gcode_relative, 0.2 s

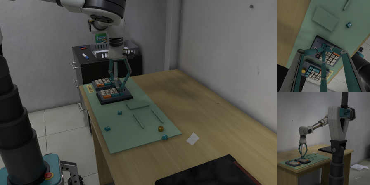R 481 -55 58, 1 0 -100, -100 1 -1, 1, tips 0 -8 199, 6 3 200, -6 3 200. Base. Camera 222 -960 528, 32 82 -47, 93 -37 -2

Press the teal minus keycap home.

G91 G1 X0.1 Y-0.7 Z-0.1 A0.0 B0.0 C0.0 S0.0
M100 (thumb) 0.0 3.2 0.1
M100 (index) -1.2 -0.5 0.0
M100 (middle) 1.3 -0.5 0.0
